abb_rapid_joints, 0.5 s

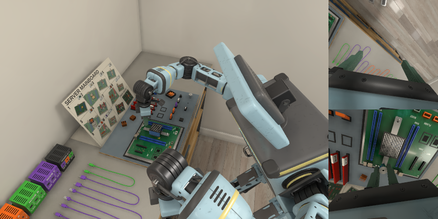R joints 121 58 -87 97 -88 95 -140, 527 -345 95, 0 0 -100, 1 100 0, 21. L joints 155 33 -103 83 119 -101 50, 526 200 299, 0 0 -100, 0 100 0, 110. Torso joints 377. Base. Camera 585 462 947, -14 -71 -69, -98 18 0
T_ROB_R: MoveAbsJ [121.2,57.7,-86.8,97.4,-88.5,94.9,-139.6], vmax, fine, tool0;
T_ROB_R: g_MoveTo 20.8;
T_ROB_L: MoveAbsJ [154.9,33.3,-102.5,83.4,118.5,-101.1,49.7], vmax, fine, tool0;
T_ROB_L: g_MoveTo 110.0;
Set_torso [377.5];
Set_base [0.0,0.0,0.0];

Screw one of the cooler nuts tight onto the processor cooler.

T_ROB_R: MoveAbsJ [120.6,56.7,-86.8,96.4,-89.0,94.2,-139.6], vmax, fine, tool0;
T_ROB_R: g_MoveTo 10.6;
T_ROB_L: MoveAbsJ [154.8,33.3,-102.5,83.4,118.5,-101.1,49.6], vmax, fine, tool0;
Set_base [-0.1,-0.2,0.0];
